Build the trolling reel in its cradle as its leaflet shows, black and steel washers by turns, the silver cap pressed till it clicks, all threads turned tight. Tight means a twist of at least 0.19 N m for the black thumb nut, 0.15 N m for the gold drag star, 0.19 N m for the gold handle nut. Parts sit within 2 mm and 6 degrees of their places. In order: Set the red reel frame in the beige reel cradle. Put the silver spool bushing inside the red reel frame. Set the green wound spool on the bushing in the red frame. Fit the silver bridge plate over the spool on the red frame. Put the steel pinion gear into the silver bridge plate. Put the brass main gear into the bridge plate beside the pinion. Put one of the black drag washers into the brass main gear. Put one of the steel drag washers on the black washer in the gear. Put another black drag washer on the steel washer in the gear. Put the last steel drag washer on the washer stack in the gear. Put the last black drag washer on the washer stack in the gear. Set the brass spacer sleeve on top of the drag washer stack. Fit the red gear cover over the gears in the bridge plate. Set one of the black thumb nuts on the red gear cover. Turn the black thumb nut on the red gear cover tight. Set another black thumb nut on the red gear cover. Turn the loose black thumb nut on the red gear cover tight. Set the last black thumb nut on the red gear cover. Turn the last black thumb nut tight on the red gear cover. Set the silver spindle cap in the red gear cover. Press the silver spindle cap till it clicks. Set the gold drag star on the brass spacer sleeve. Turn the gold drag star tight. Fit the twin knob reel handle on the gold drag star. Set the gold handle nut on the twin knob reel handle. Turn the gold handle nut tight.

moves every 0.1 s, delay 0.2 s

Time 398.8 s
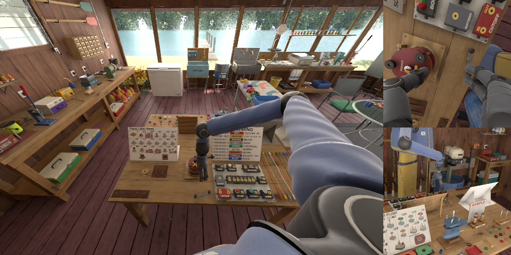C539 R515698373500600500523500403082t500446676i515550678m485550678e613572380

R483499519500496500500
R493499524500497500500
R503499526500497500500t500497501
R512499523500497501500t500496501
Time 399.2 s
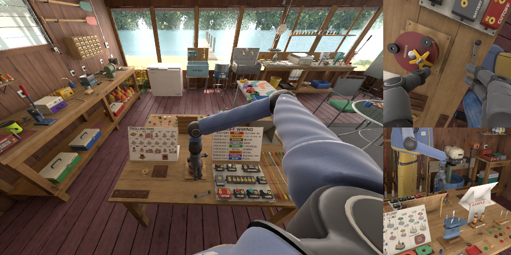C539 R506698376500600500528500404076t500451676i515550678m485550678e604571384

R518499515500497501500
R520499508500498500500t500497500
R516499502
R511499499e510496496
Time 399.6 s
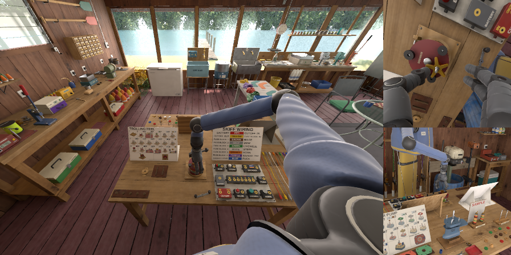C539 R510698386500600499532500405079t500449677i515550678m485550678e608570383

R505499498501499500500e504496498
Re502498499
R499498498500500500500t500501499
Rt500502499
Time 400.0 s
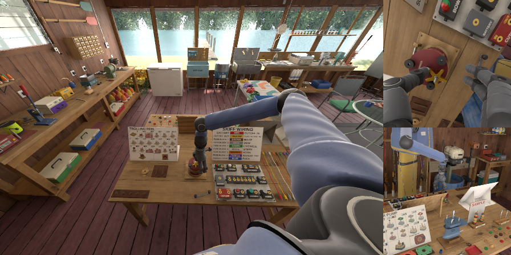C539 R514698387500600500533500406082t500446677i515550678m485550678e612569381

hold
Rt500503500
hold
R500499498
hold
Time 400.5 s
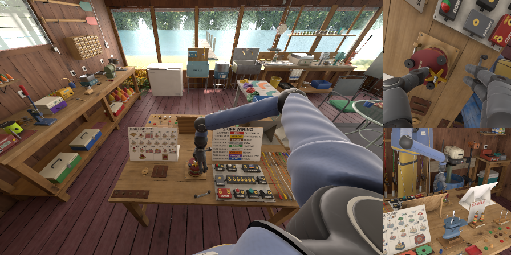C539 R514698386500600500534500406081t500447676i515550678m485550678e612569381

Rt500503500
hold
hold
hold
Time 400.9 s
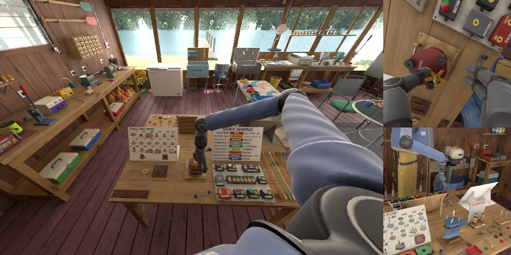C539 R514698386500600500534500406081t500447676i515550678m485550678e613569381

R503499497
R508499496500499499500
R513499491500498500500
R515499486500498500500t500502501
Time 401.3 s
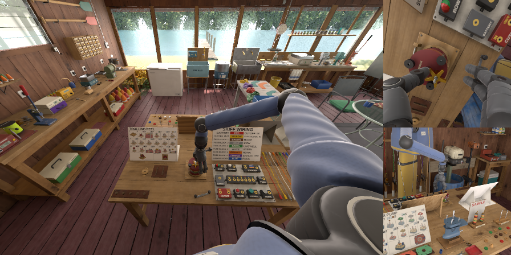C539 R515698386500600500533500406080t500448676i515550678m485550678e613569381

R513499479500498500500
R506499475500497500500
R495499474500497500500
R485499477500497499500
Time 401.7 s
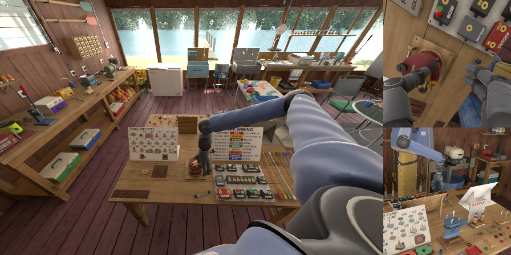C539 R520698381500600500536500407080t500448677i515550678m485550678e618569378

R477499485500497499500
R473499493499497500500
R474499504499497500500t500500499
R478499514500496500500e481498509
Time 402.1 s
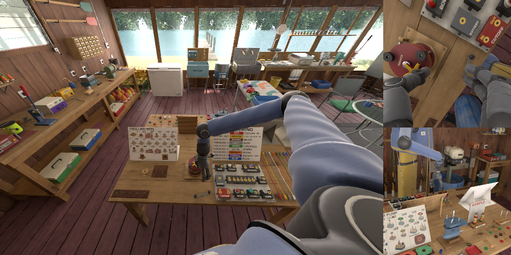C539 R516699373500600501540501408078t500450677i515550678m485550678e614571380

R487499522500497500500t500498499
R495499525500497500500t500496500
R506499526500497500500t500495500
R515499523500497500500t500495500
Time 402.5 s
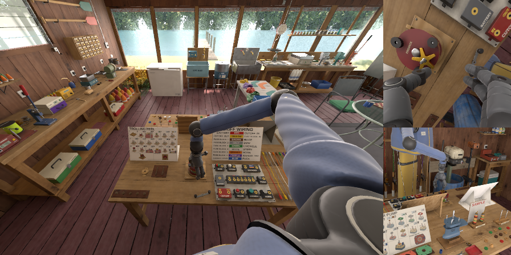C539 R508698378500600500544500410076t500452676i515550678m485550678e606570384

R523499515500497500500
R527499505501497500500
R527499494501497500500e528497487
R524498485t500501501e524496488
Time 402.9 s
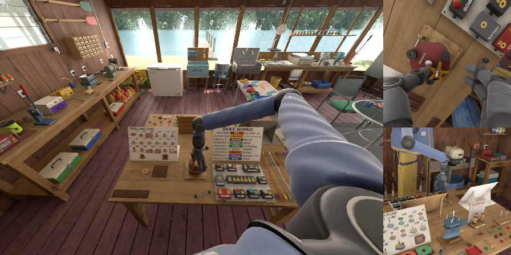C539 R513698387500600499548499412081t500447676i515550678m485550678e611569382

R516498478500498500500
R507499474500497500500t500503501
R496499473500496500500
R487499476500497499500t500503500
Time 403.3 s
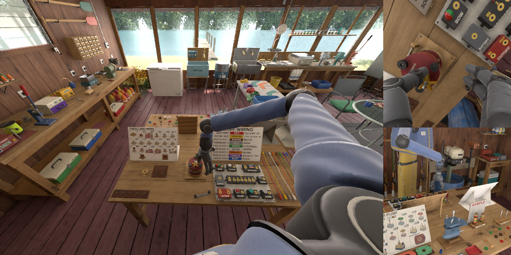C539 R522699383500600500551500414083t500445677i515550678m485550678e620568377

R479499483499497499500t500503500
R474500491499497500500
R473499502500497500500
R477499512500497500500e479498510
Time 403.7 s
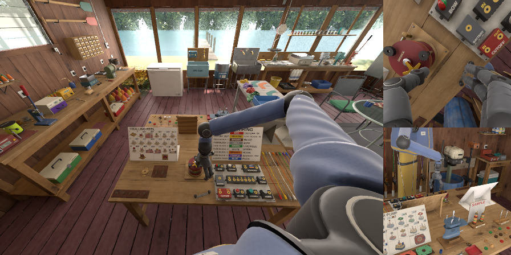C539 R519699374500600500555500417080t500448677i515550678m485550678e616570379

R484499521500497500500
R493499525500497500500
R503499524500497500500t500497499
R510499520500497500500t500496499
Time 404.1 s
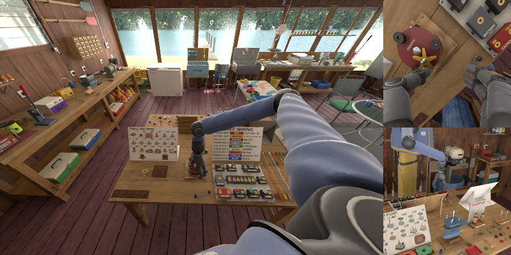C539 R510699378500600500559500419077t500451677i515550678m485550678e607569383

R512499512
R509498506t500498500
R505494502501500500500
R501490500
